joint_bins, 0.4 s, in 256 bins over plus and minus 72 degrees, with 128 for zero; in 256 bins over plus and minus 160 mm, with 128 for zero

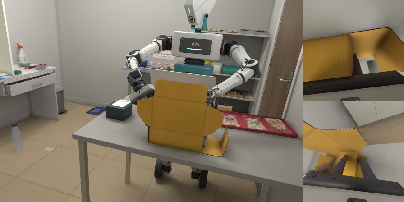R joints 69 26 -73 53 95 -44 -157, 719 -111 103, 48 54 -69, 2 -80 -61, 50. L joints 77 20 -111 70 30 -45 -91, 699 133 20, 73 1 -68, -1 100 0, 2. Torso joints 388. Base. Camera 1628 119 531, -91 -24 -33, -28 96 6

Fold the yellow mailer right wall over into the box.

137 124 107 139 93 130 163 101 128 128 128 128 128 128 128 0 127 128 128 128
